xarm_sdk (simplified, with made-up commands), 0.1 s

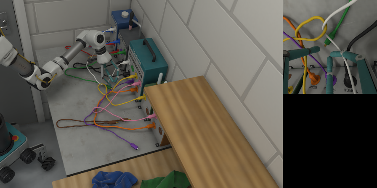R 566 -444 53, 7 -42 -91, 99 16 1, 22, tips 0 -35 199, 6 4 199, -7 4 200. Base. Camera -438 -1157 1372, 59 30 -75, 58 -81 13
arm.set_servo_cartesian([565.8, -443.7, 53.4, 179.7, 25.1, 98.9])
arm.set_gripper_position(105)
arm.move_thumb(0.0, -35.5, 199.4)
arm.move_index(6.5, 4.3, 199.5)
arm.move_middle(-7.4, 4.0, 199.8)
base.move(0.0, 0.0, 0.0)

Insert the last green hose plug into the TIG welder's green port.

arm.set_servo_cartesian([565.1, -440.9, 36.4, 179.7, 25.0, 98.5])
arm.set_gripper_position(107)
arm.move_thumb(0.0, -36.0, 199.6)
arm.move_index(7.0, 4.0, 199.8)
arm.move_middle(-7.7, 3.9, 199.9)
base.move(0.1, 0.2, 0.0)
